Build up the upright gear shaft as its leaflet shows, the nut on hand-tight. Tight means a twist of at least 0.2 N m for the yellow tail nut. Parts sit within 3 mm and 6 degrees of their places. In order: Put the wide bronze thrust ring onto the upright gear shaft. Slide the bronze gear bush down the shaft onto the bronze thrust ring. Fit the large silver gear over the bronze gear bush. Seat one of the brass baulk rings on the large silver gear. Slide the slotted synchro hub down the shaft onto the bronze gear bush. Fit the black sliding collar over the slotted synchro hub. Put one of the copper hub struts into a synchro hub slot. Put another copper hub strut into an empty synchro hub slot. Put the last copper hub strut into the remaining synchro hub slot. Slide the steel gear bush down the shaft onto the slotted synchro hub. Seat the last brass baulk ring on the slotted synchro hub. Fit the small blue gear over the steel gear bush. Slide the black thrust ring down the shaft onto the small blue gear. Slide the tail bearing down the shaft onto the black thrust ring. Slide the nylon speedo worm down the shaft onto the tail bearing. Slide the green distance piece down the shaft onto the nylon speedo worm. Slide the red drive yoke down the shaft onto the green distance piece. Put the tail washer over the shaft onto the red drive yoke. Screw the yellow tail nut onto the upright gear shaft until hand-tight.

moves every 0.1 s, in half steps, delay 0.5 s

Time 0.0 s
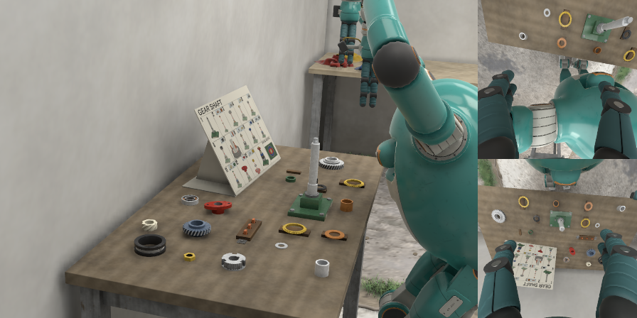C519 R578580703501600500483501401126t500425646i512574647m488574647e599548769 L584594644499600501517499599126t500575645i512426647m488426647e583563574

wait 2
R496502499499502502500
R487504499497508505500
R479506499496512507500
R471508499495516512500
R463510499493520514500
R457510501490522517500
R449510501487526522500
R438508501486530524500
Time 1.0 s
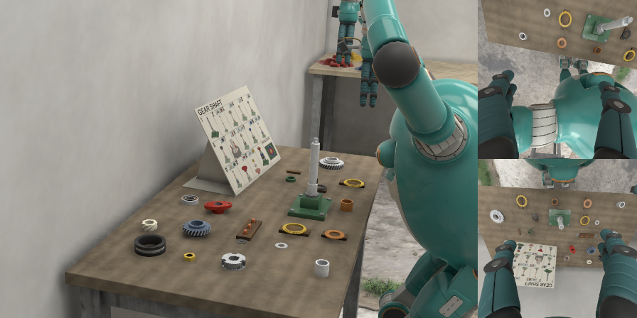C519 R576580703498600499479499402126t500425646i512574647m488574647e599548770 L584594644499600501517499599126t500575645i512426647m488426647e583563574

R433508503482532527500e495516522
R427506506481532530500
R424500509477534531500
R420496510473534534500
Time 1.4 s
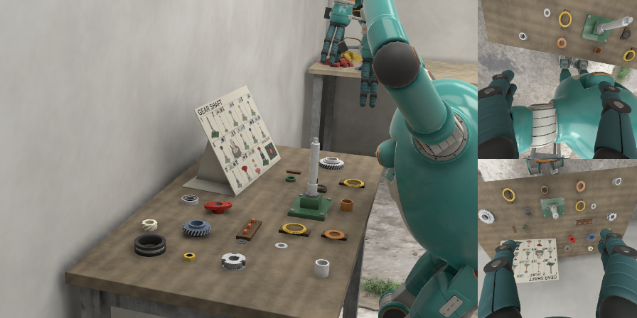C519 R567583703486599494465489407126t500425646i512574647m488574647e599549772 L584594644499600501517499599126t500575645i512426647m488426647e583563574

R418492511470532537500
R421486512468528537500
R423480514466526538500
R429476514462522539500
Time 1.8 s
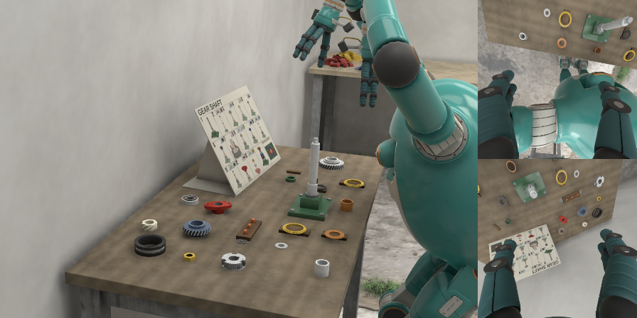C519 R551584704463592487448468421126t500425646i512574647m488574647e599552776 L584594644499600501517499599126t500575645i512426647m488426647e583563574

R435472511460516539500e511522536
R444470508460508539500e513522534
R457468503458500538500e513526536
R468474498457492534500e513530536
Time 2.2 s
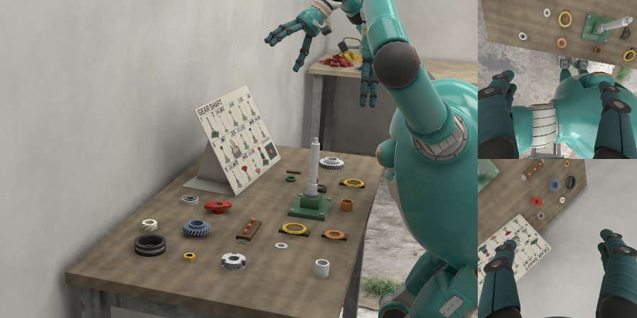C519 R533581706437575480444438445126t500425646i512574647m488574647e600556783 L584594644499600501517499599126t500575645i512426647m488426647e583563574

R481478490458484529500e513530534
R494488485462474522500e512530532
R507494480470468518500e512528530
R519502477475462515500e509528527
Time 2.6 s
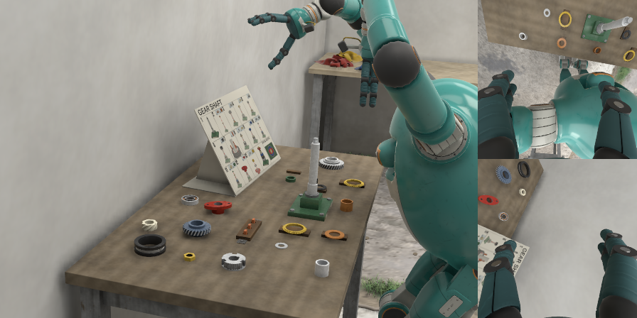C519 R519575708417545469462412473126t500425646i512574647m488574647e601561790 L584594644499600501517499599126t500575645i512426647m488426647e583563574

R528506474483458513500e506528523
R543508473491454515500e504526517
R554510470499450519500
R565512471510450522500e504522516
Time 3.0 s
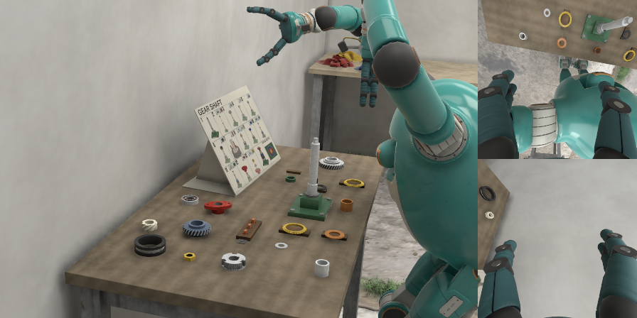C519 R516570704417516447482402498126t500425646i512574647m488574647e604567797 L584594644499600501517499599126t500575645i512426647m488426647e583563574

R568516476519454524500
R569526478527458526500e502512508
R563532486530462527500e500512506
R552540495534468526500e500512506
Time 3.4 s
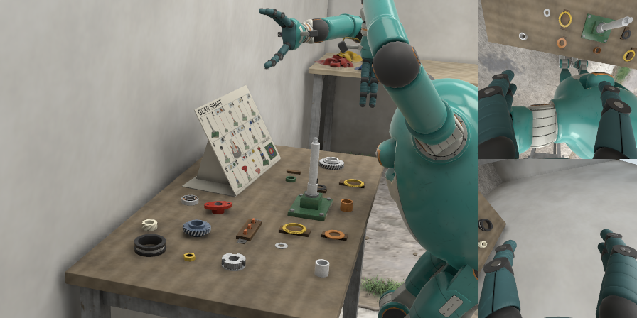C519 R524571698438502422492400504126t500425646i512574647m488574647e606573802 L584594644500600501517499599126t500575645i512426647m488426647e583563574

R542546504535474524500e499510504
R534552510539478523500e499510504
R523556519541482523500e499510504
R511558528542486520500e501506504
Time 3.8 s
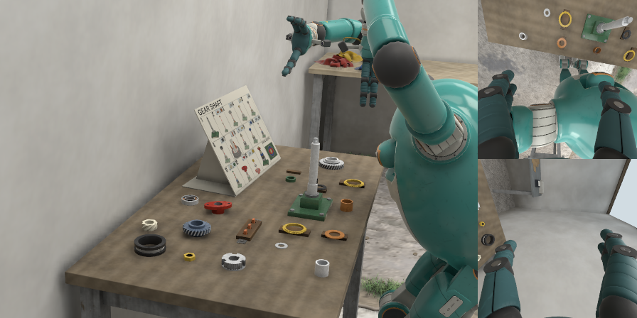C519 R540576692466506406511401490126t500425646i512574647m488574647e607577805 L584594644499600501517499599126t500575645i512426647m488426647e583563574

R503556534542492518500e500504502
R496554540542496518500e503504503
R487552545541500516500e501506504
R479546549539504515500e499508502
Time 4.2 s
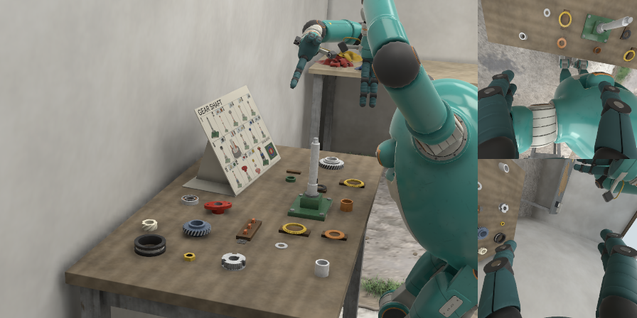C519 R549587694482528406533411468126t500425646i512574647m488574647e607579806 L584594644500600501517499599126t500575645i512426647m488426647e583563574

R476538552537506515500e498506500
R473534554535508514500e503504503
R473526554533512514500e502502501
R472520553530512513500e500504502
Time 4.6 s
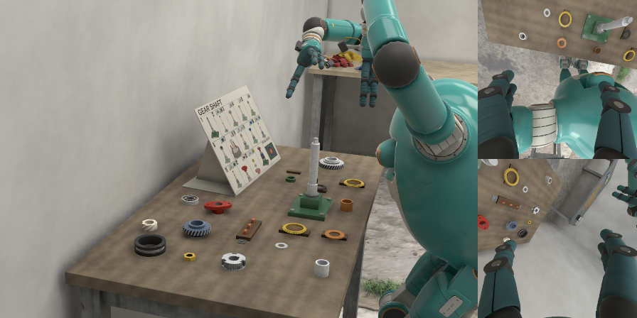C519 R549600702481553418547431445126t500425646i512574647m488574647e607581807 L584594644499600501517499599126t500575645i512426647m488426647e583563574

R474516550528512511500e500504502
R475510548523512511500e500502500
R478506543521512509500e502500501
R479504538517512508500e498502499
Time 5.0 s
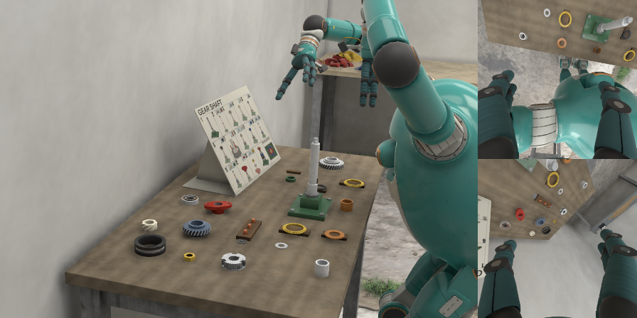C519 R543609715471571436550454426126t500425646i512574647m488574647e607582808 L584594644499600501517499599126t500575645i512426647m488426647e583563574

R482502534514512507500e498504500
R487500528512510505500e498504500
R491500521510506506500
R493500514507504504500
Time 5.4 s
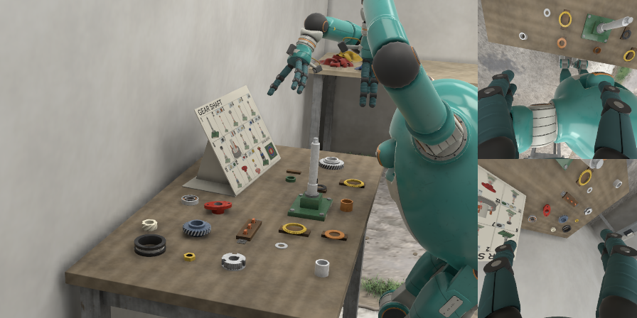C519 R537612726459579454546474415126t500425646i512574647m488574647e608583808 L584594644499600501517499599126t500575645i512426647m488426647e583563574

R496500507
R499500502
hold
hold
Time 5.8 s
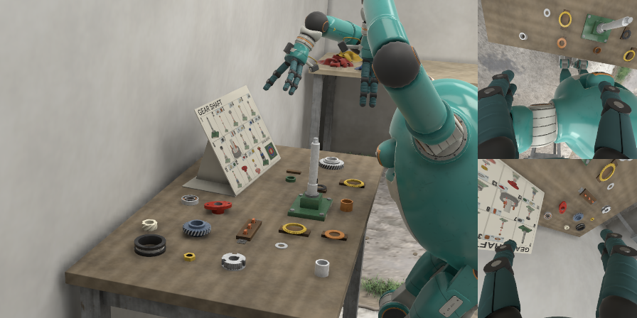C519 R533612733452581466540485410126t500425646i512574647m488574647e608584809 L584594644499600501517499599126t500575645i512426647m488426647e583563574

hold
B499502495
B497506481
B495512464
B493515456
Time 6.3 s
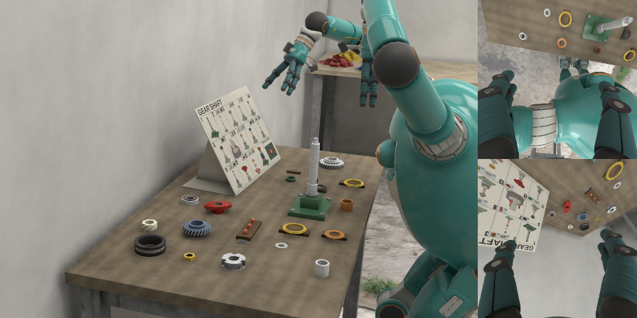C519 R533612735451581468539488409126t500425646i512574647m488574647e608584809 L584594644499600501517499599126t500575645i512426647m488426647e583563574

B493513460
B496508475
hold
hold
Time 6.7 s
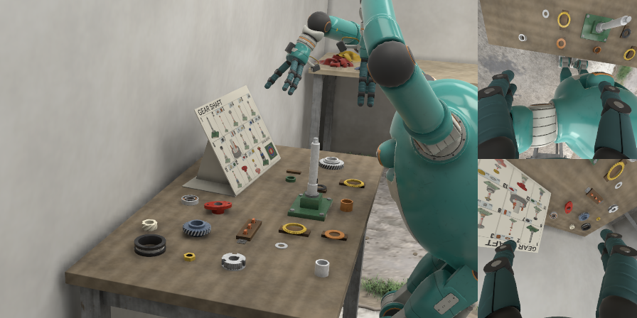C519 R535612738449581470535488407126t500425646i512574647m488574647e612584809 L583594645500600501521499598126t500575645i512426647m488426647e581563574

hold
hold
hold
hold
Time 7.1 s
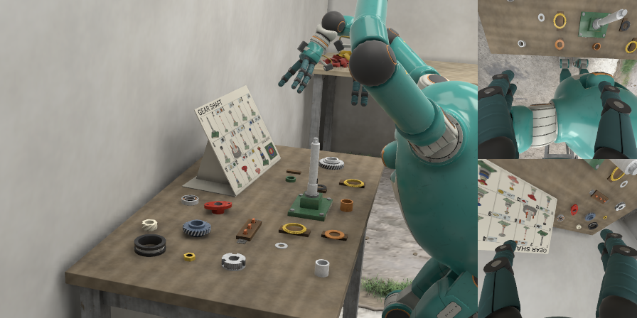C519 R544612743446581475526488404126t500425646i512574647m488574647e628584806 L582594646499600501530499595126t500575645i512426647m488426647e571563577

hold
E501498
E508487
E518472
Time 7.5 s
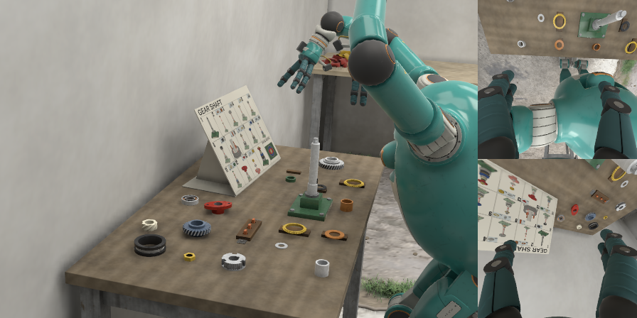C519 R543612744447581475526488404126t500425646i512574647m488574647e628584807 L581594647500600501530499595126t500575645i512426647m488426647e571563577

E523465
E518473
hold
hold
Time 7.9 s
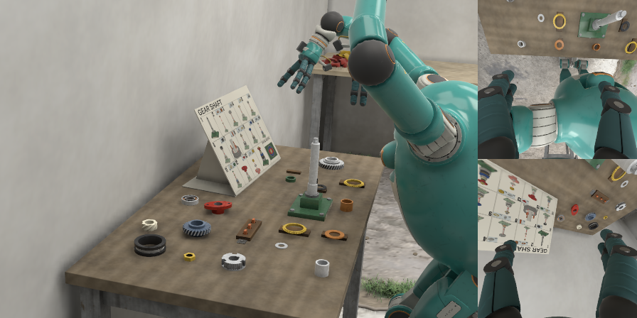C519 R543612744447581475526488404126t500425646i512574647m488574647e628584806 L581594647500600501530499595126t500575645i512426647m488426647e571563577

hold
hold
hold
hold
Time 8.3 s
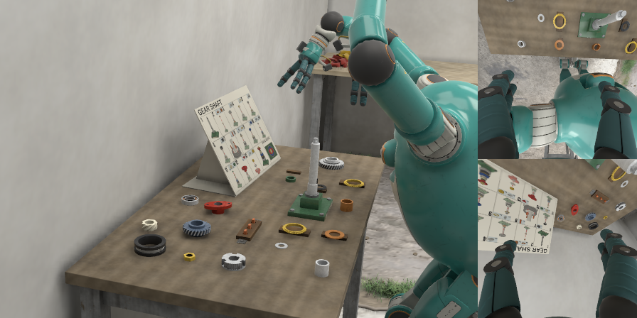C519 R543612744447581475526488404126t500425646i512574647m488574647e628584806 L581594647500600501530499595126t500575645i512426647m488426647e571563577

R505512509500494500500 L498516501499498496500t500495500i500505500m500505500
R513528521500486500500 L497536503496496493500t500488500i500512500m500512500e480518504
R519550536500476500500 L493558504493494490500t500488500i500512500m500512500
R527564546500466500500 L490574507492490486500t500490500i500511500m500511500
R531576555501460502500 L490584507493490483500t500493500i500511500m500511500
R532582557502458501500 L489590505492490481500t500494500i500511500m500511500
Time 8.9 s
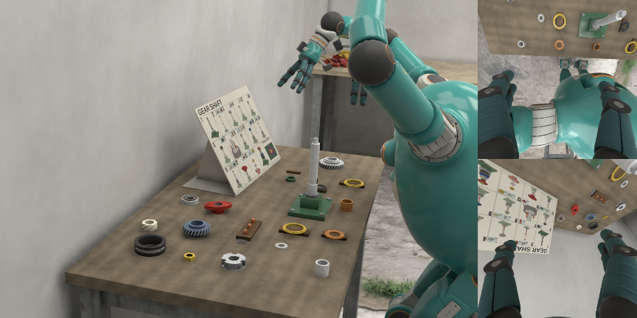C519 R543612744447581475527488404126t500425646i512574647m488574647e628584806 L581594647500600501530499595126t500575645i512426647m488426647e571563577

R531582553502460499500 L489592505492488481500t500495500i500511500m500511500
R527576546502464499500 L487592506492488481500t500494500i500511500m500511500e475528508
R517568530502478499500 L487592506492490481500t500493500i500504500m500504500e475526508
R508554512500490500500 L489592505494490481500t500492500i500504500m500504500
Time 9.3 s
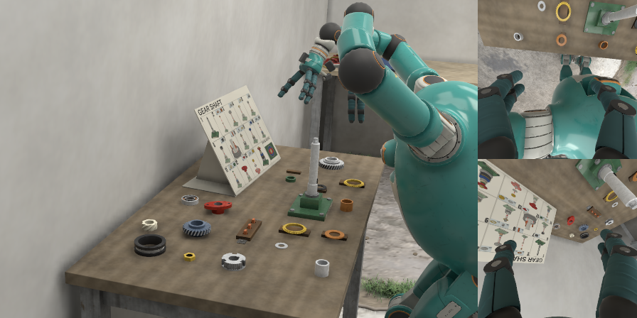C519 R548624752453581464546487412126t500425646i512574647m488574647e636589811 L580608648509599496524502597104t500561646i512440647m488440647e566567578

R501530504 L489592505494488481500t500491500i500504500m500504500
L489592505494488481500t500499500i500503500m500503500
R500502500 L487592506495488483500t500485499i500515499m500515499
L487592506495490483500t500498500i500501500m500501500e470544519
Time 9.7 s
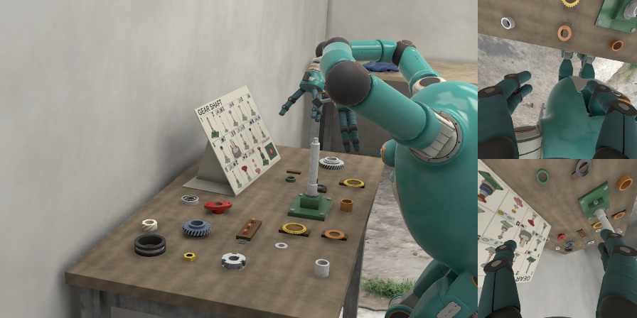C519 R555642762465581453568488428126t500425646i512574647m488574647e646595813 L577629649524597491516505599084t500555646i512453647m488453647e560574579

R500500500 L489594505497490482500t500498500e473544521
L489592505497488482500t500503500
L489590505497490484500
L491582505498492486500
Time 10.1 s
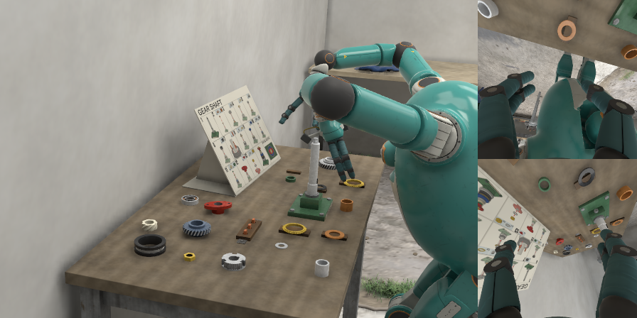C519 R556647763466581452570487430126t500425646i512574647m488574647e647596814 L575649650540591489509508599073t500548646i512457647m488457647e553583582

L494568502
L498550501499498498500
L500526500
L500508500
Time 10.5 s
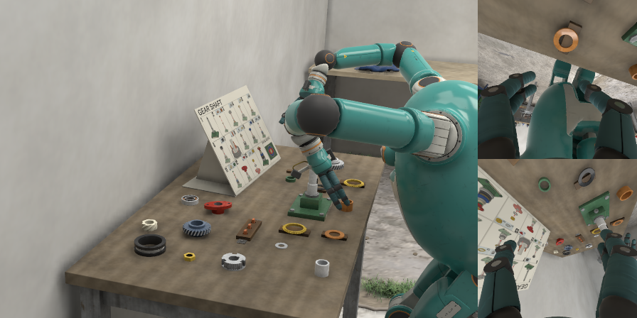C519 R556647763466581452570487430126t500425646i512574647m488574647e647596814 L573670651553584490502511599068t500544646i512458647m488458647e547594586

hold
hold
L501518502t500499500e496504507
L503538503t500498500i500502500m500502500e493514511
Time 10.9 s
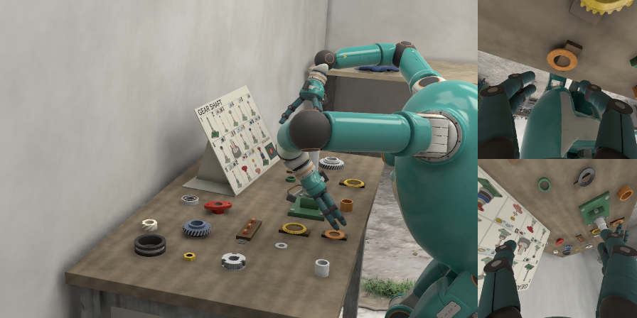C519 R556647763466581452570487430126t500425646i512574647m488574647e646596814 L572683652558581491500512599068t500544646i512458647m488458647e543603589

L503544503t500497500e492522509
L502540501t500498500e494522508
L500524500t500497500i500503500m500503500e497514503
Lt500500499i500501500m500501500e499502498
Lt500495500i500505500m500505500
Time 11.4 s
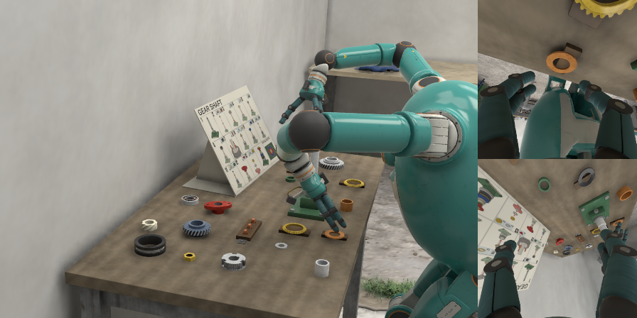C519 R556647763466581452570487430126t500425646i512574647m488574647e646596814 L572685652558581491500511599068t500543646i512458647m488458647e543604590

Li500505500m500505500
Li500505500m500505500
L499506496498498501500t500495500i500505500m500505500
Lt500495500i500505500m500505500
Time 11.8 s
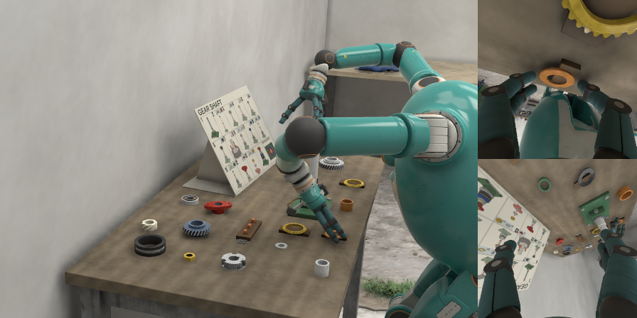C519 R556647763466581452570488430126t500425646i512574647m488574647e646596814 L573692653558581491500511599063t500540646i512460647m488460647e542608592

Lt500495500
hold
Lt500495500
Lt500495500
